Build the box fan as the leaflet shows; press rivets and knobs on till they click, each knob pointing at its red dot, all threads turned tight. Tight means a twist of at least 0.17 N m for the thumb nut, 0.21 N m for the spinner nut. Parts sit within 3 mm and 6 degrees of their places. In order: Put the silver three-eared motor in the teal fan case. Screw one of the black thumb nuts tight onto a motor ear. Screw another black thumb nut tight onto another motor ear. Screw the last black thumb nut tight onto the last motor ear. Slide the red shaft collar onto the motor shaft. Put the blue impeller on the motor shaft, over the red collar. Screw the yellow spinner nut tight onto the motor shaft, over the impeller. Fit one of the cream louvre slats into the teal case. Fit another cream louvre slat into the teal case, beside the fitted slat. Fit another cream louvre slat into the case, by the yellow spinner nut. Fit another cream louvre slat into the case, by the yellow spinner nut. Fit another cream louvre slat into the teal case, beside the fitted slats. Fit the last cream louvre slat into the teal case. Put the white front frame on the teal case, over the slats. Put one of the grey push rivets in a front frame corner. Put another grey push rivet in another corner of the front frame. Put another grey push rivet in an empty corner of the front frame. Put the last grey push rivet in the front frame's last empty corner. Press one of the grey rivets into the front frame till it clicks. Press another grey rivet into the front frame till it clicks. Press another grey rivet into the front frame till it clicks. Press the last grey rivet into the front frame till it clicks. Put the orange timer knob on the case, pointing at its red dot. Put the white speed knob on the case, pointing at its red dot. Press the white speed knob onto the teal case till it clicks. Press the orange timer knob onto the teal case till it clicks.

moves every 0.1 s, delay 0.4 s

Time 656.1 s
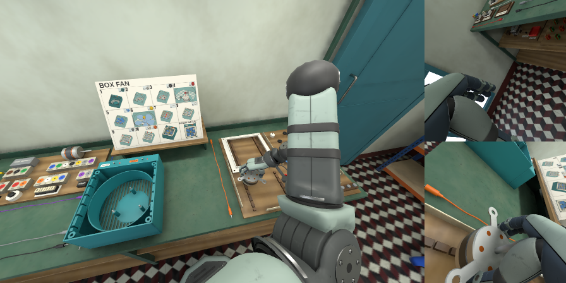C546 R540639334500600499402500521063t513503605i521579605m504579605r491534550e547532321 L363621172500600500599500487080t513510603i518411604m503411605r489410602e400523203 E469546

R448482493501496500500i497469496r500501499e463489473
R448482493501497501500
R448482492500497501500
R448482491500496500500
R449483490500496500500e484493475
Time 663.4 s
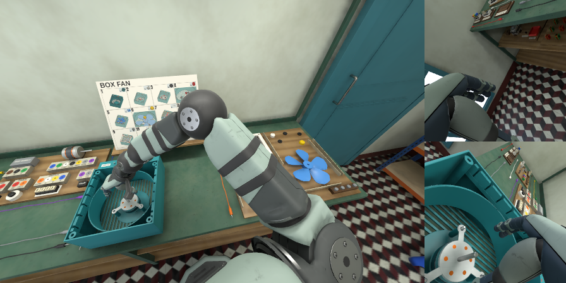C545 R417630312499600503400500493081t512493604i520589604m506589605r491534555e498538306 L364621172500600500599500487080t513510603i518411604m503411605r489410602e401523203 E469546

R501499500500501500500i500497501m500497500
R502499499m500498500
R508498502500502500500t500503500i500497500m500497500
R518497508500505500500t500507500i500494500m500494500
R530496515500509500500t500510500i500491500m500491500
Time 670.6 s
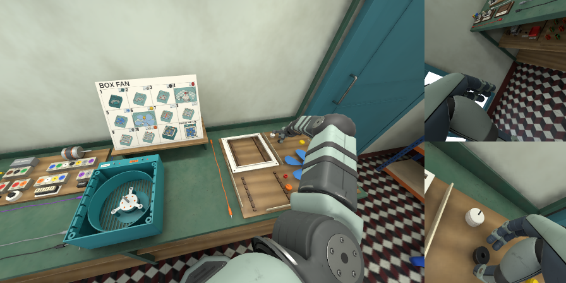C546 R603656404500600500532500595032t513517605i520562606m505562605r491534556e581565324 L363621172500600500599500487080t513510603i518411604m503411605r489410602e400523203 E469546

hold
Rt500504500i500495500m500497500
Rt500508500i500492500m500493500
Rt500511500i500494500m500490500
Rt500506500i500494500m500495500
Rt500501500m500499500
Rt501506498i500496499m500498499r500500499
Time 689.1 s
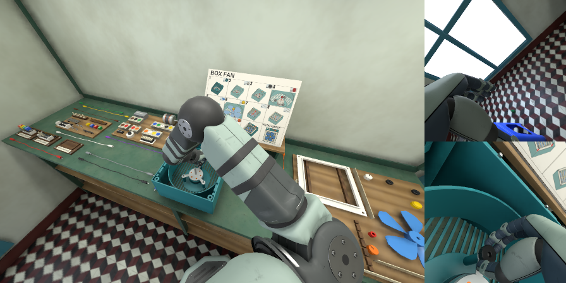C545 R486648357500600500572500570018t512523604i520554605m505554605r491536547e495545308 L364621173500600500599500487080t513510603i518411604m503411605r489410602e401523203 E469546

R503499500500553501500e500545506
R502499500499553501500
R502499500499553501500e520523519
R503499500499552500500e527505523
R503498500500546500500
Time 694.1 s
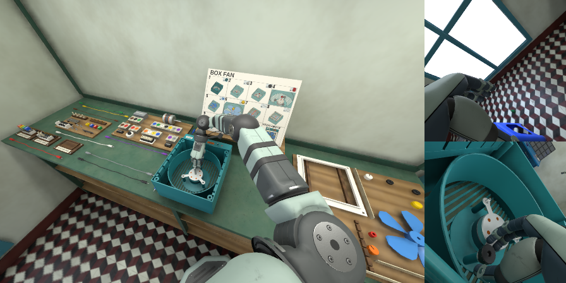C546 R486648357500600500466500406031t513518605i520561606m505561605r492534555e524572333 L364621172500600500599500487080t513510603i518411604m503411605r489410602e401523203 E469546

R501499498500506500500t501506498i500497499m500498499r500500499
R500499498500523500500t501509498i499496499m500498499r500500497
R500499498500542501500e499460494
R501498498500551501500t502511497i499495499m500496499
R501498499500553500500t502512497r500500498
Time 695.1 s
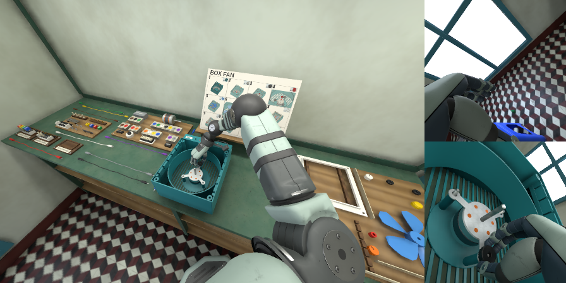C546 R486648356500600500411500455018t511523604i520554605m505555605r492534552e524552329 L364621172500600500599500487080t513510603i518411604m503411605r489410602e401523203 E469546

R501499500500552500500
R501499500500549500500
R501499500500547500500r500501499
R501499500500547501500
R501500501500547501500
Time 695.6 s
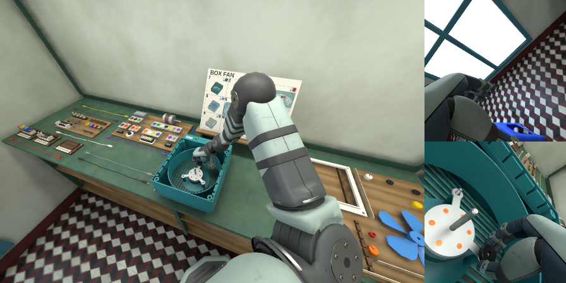C546 R486648356500600500414500551018t512524604i520554605m505555605r492535549e521537321 L363621172500600500599500487080t513510603i518411604m503411605r489410602e401523203 E469546

R502500501500549500500
R502500501500552500500e481516496
R502500501500553500500
R503499501500553500500
R503499500500553500500t503513496r500500499
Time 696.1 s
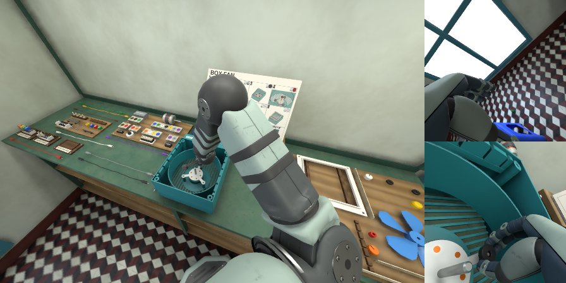C545 R486648357500600500485500599018t512524604i520554605m505554604r492536548e504535309 L364621172500600500599500487080t513510603i518411604m503411605r489410602e401523203 E469546

R503500500500553500500
R503500500500553500500
R503499500500553499500
R504499500499552500500
R503500500499552501500e491547503
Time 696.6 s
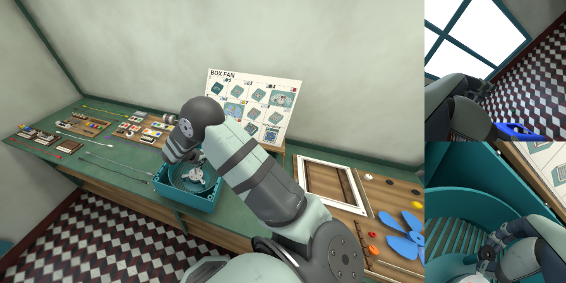C545 R487648357500600500574500567018t512523605i520554605m505554604r492536547e495546309 L364621172500600500599500487080t513510603i518411604m503411605r489410602e401523203 E469546

R502499499500552500500
R502499499500551500500
R502499499499552500500e519521520
R503499499499552500500e526506522
R503498499499540500500
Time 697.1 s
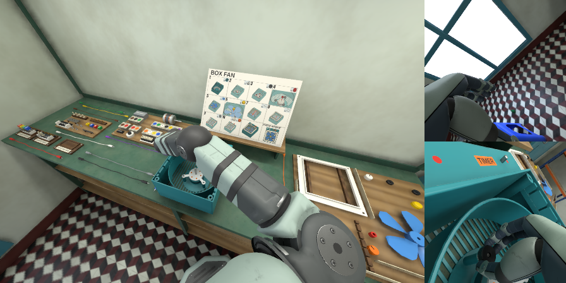C546 R487648357500600500596500473018t512523604i520553605m505554604r492536547e490568312 L364621172500600500599500487080t513510603i518411604m503411605r489410602e402523203 E469546

R502498499500520501500e510501508
hold
R502498499500500500500
hold
hold
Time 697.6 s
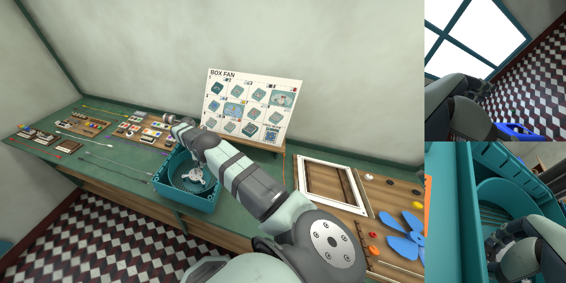C546 R486648356500600500538500407018t512523604i520554605m505554604r492536547e499578320 L364620172500600500599500487080t513510603i518411604m503411605r489410602e401523203 E469546

hold
hold
R502499499500498500500t503510498i500496499m500497499
R502499499500493500500t501503500i500498500m500499500
R502499499500476500500t500499500i500501500m500501500
R502499500501458500500
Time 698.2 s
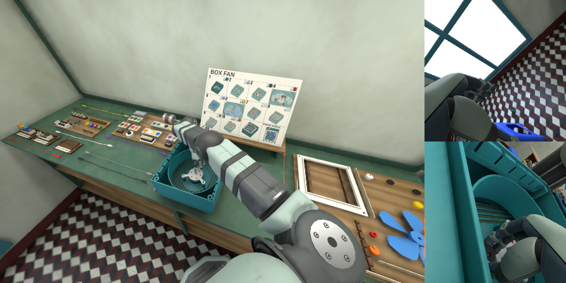C546 R486647357500600500534500406018t512523604i520554605m505554604r492536547e499577320 L364620172500600500599500487080t513510603i518411604m503411605r489410602e402523203 E469546

R501500500501449500500t500499500i500501500m500501500
R501500499500447500500i500501500m500501500
R502500499500448500500t500497500i500503500m500503500
R502499500500448500500t500496500i500504500m500505500
R502500500500448500500m500503500
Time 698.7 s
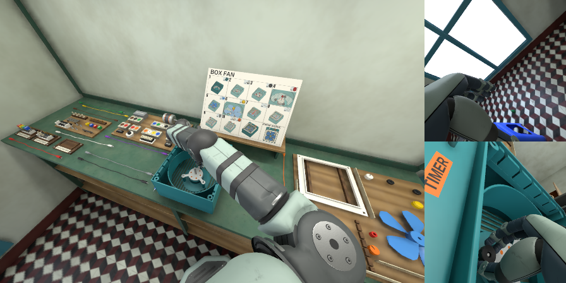C546 R486647357500600500571500430021t513522605i520556605m505556605r492536547e495573317 L364620172500600500599500487080t513510603i518411604m503411605r489410602e401523203 E469546

R502500499501448501500i500503500m500502500r500499503e502466489
R501500499501448501500r500498505e512470500
R501499500501448500500r500498506e518475507
R501500501501448500500r500499505
R501500501501447500500m500501501r500500504
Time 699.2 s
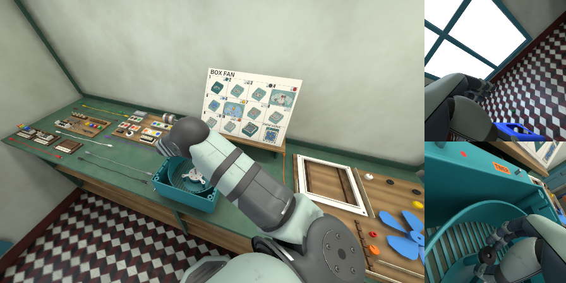C546 R486648357500600499598500522029t513518605i520560606m505560605r492536547e489555307 L364620172500600500599500487080t513510603i518411604m503411605r489410602e402523203 E469546

R501499500501447500500
R501499499500448500500m500501500
R501499500500450501500r500500501
R502499501501452501500
R502499501501453500500
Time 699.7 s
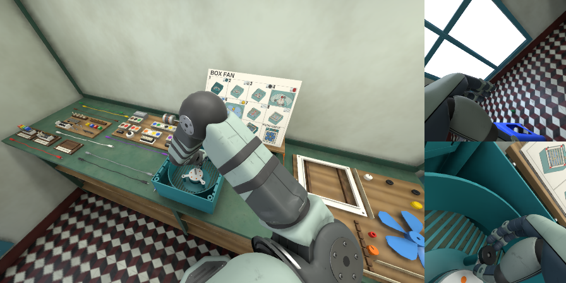C546 R486648357500600500534500594031t513518605i520561606m505561605r492534554e497541307 L364621172500600500599500487080t513510603i518411604m503411605r489410602e401523203 E469546

R501499501501454500500
R501499500500452500500
R501499500500449500500
R501499500500447501500
R502500500500447500500
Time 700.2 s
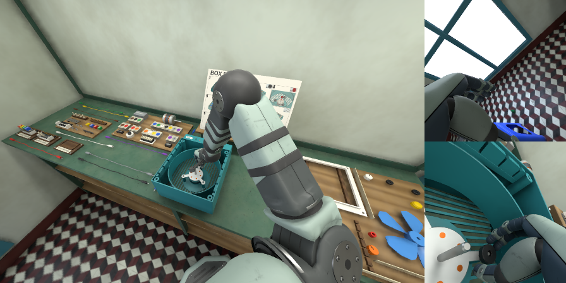C546 R486648356501600500446500584031t513517605i520561606m505561605r492534555e512535315 L364621172500600500599500487080t513510603i518411604m503411605r489410602e401523203 E469546

R502500500500447500500
R501500499500447500500
R501500499500447500500
R501500499500447500500
R500500499500448500500
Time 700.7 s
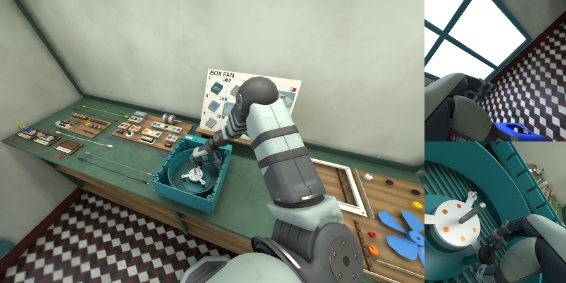C546 R486648356500600500400500505031t513517605i520561606m505561605r492534555e525542325 L363621172500600500599500487080t513510603i518411604m503411605r489410602e400523203 E469546

R500500499500448500500
R502500501501460500500
R504499502501481500500
hold
hold
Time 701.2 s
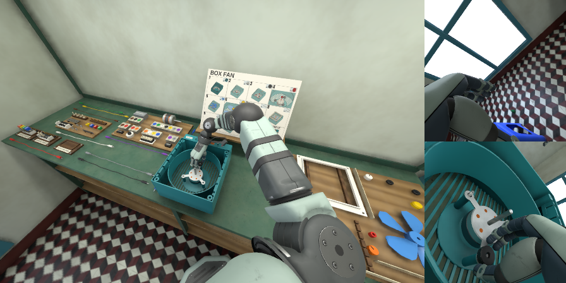C546 R485648356500600500443500418031t513517605i520561606m505561605r492534555e524561331 L364621172500600500599500487080t513510603i518411604m503411605r489410602e401523203 E469546

hold
hold
R501500499500501500500t500502500i500497500m500499500
R501500498t500506500i500494500m500496500
R501500498500502500500
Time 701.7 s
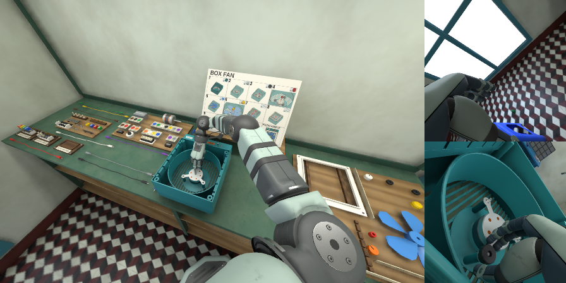C546 R486648357500600500467500406031t513517605i520561606m505561605r492534555e524572333 L364621172500600500599500487080t513510603i518411604m503411605r489410602e401523203 E469546

Rt500505500i500495500m500496500
R501499498500502500500t500501500m500496500
R501499498500506500500t500503499i500498499m500499500
R500500498500522500500t500506498i499497499r500500498
R500500498500540500500e501462496
R501499499500549500500t501507499m500499500r500500497
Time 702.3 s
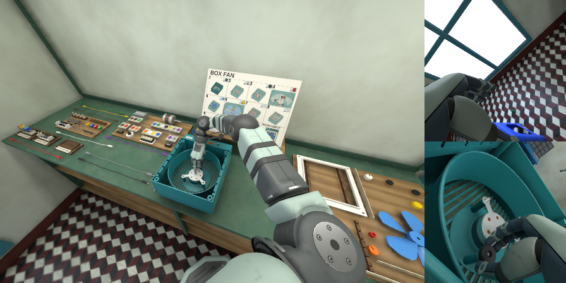C546 R486649357500600500464500407022t513522605i520556606m505558605r492534555e524572333 L364621172500600500599500487080t513510603i518411604m503411605r489410602e401523203 E469546

R502499499500550501500i500498500
R501499499500550501500t503507499r500500498
R500499499500551500500r500501498
R500499500500551500500
R500499500500550501500
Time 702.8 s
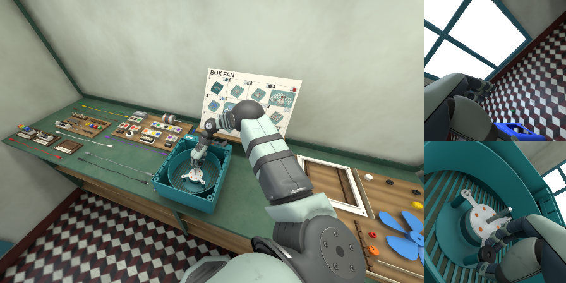C546 R486649356500600500423500437020t511522604i520554605m505556605r492534553e524557330 L364621172500600500599500487080t513510603i518411604m503411605r489410602e401523203 E469546

R500499500500550501500
R500500500500550500500
R500500500500548500500t503505499i499496499m500499499
R500499500500546500500
R500500500500546500500
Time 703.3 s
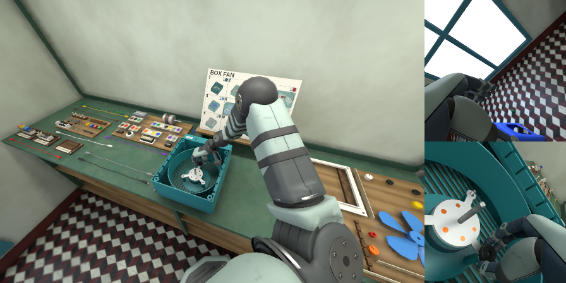C546 R486649357500600500404500527019t511523604i520555606m505556605r492535551e525540324 L363621172500600500599500487080t513510603i518411604m503411605r489410602e401523203 E469546

R500500500500546500500
R500500501500548500500
R501500501500550500500
R501500501500551501500
R500500501500551501500
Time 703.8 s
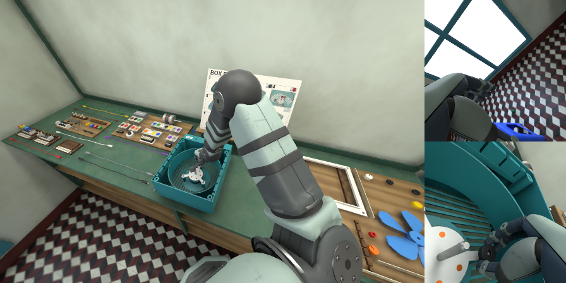C546 R486648357501600500461501592019t512523604i520555606m505555604r492535551e510535314 L363621172500600500599500487080t513510603i518411604m503411605r489410602e401523203 E469546

R499500500500551500500t507507499i499496499e488525506
R499501500499552500500
R500501501499548501500
R500500501500541501500
R500500501500537500500
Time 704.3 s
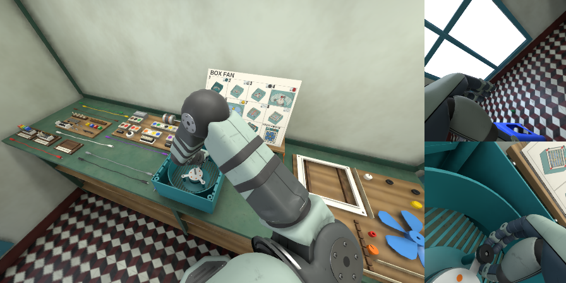C545 R487648357500600500549500587019t508523604i520554605m505555604r492535551e497542308 L364621173500600500599500487080t513510603i518411604m503411605r489410602e401523204 E469546

R501500501499536500500
R501500501499536501500
R501500501499536501500
R501500501500536501500e495532500
R501500500500535501500
